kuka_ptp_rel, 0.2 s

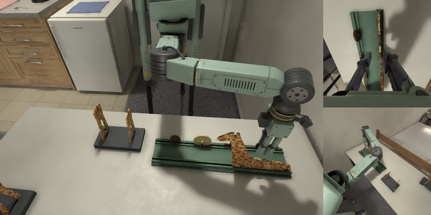R joints 20 104 -89 79 -76 94 -12, 774 206 147, -1 -1 -100, 95 -31 -1, 30. Torso joints 616. Base. Camera 1120 -151 704, -72 6 -69, 13 99 -5

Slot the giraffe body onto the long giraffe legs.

PTP_REL {A1 -0.31, A2 -1.31, A3 -0.94, A4 -0.50, A5 -1.23, A6 -0.96, A7 -3.05}
